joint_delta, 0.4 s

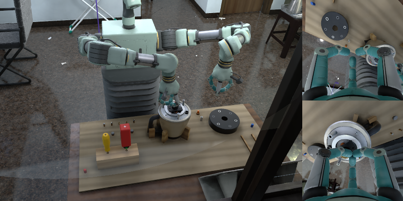R joints 114 -7 -102 91 -90 82 37, 388 159 211, 0 11 -99, -84 -53 -5, 3, tips 0 -10 133, 8 4 132, -8 5 132. L joints 127 67 -110 111 -114 123 -29, 404 381 276, 0 0 -100, 87 -48 0, 16, tips 0 16 133, 14 -8 133, -14 -8 133. Torso joints 303. Base. Camera 1312 -103 1046, -75 14 -65, 16 99 3

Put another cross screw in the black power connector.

R491500494507492490510497t500503498i495497496m505497497 L500500500500500500500501t500500500i501500500m500500500 B500500500
